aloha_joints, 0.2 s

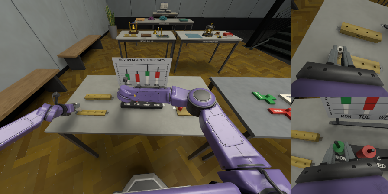R joints 94 3 77 75 33 71 55, 641 98 113, 70 15 -70, 22 -98 0, 31. L joints 101 84 63 104 49 36 30, 595 449 73, 75 0 -67, 0 -100 0, 17. Torso joints 711. Base. Head -4 46. Camera 130 -6 608, 69 -5 -72, -8 -100 0
[1.761, 1.467, 1.103, 1.812, 0.854, 0.627, 0.520, 0.18, 1.639, 0.060, 1.349, 1.317, 0.573, 1.231, 0.967, 0.33, 0.711, 0.000, 0.000, 0.000, -0.077, 0.805]

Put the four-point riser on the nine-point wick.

[1.781, 1.477, 1.112, 1.822, 0.874, 0.656, 0.486, 0.09, 1.633, 0.060, 1.346, 1.316, 0.569, 1.228, 0.973, 0.51, 0.711, 0.000, 0.000, 0.000, -0.076, 0.805]
